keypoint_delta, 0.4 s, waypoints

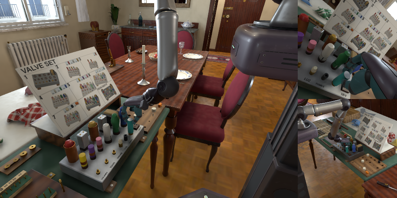R -69 422 570, -16 98 7, -87 -17 47, 16, tips 13 31 124, 24 62 125, 7 63 125, -10 42 56, -22 42 51. Base. Camera 558, 1 49 87, 100 -2 0

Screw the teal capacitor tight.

R484500486503497520561503528t505528488i497484494m499487493r500500500l500500500 B500500500
